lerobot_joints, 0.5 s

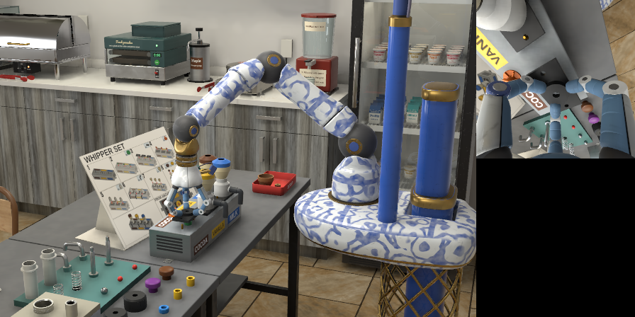R joints 0 47 49 93 -41 59 -57, 484 276 116, 1 0 -100, -49 87 0, 34, tips 0 -24 132, 23 13 132, -22 12 132. Torso joints 539. Base. Camera -308 1913 818, 35 -89 -28, -93 -36 0
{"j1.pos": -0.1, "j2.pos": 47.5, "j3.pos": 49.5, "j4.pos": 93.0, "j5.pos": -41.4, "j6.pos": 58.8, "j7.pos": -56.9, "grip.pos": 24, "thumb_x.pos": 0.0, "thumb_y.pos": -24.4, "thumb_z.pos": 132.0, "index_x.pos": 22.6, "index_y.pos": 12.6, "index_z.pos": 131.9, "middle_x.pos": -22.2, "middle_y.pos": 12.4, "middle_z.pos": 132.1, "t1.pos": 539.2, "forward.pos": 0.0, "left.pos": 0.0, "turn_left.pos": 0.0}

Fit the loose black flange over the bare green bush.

{"j1.pos": -0.6, "j2.pos": 48.5, "j3.pos": 48.5, "j4.pos": 93.3, "j5.pos": -42.2, "j6.pos": 57.4, "j7.pos": -56.3, "grip.pos": 14, "thumb_x.pos": 0.0, "thumb_y.pos": -14.4, "thumb_z.pos": 126.1, "index_x.pos": 5.8, "index_y.pos": 4.4, "index_z.pos": 121.9, "middle_x.pos": -6.0, "middle_y.pos": 3.5, "middle_z.pos": 122.1, "t1.pos": 539.2, "forward.pos": 0.0, "left.pos": 0.1, "turn_left.pos": 0.0}
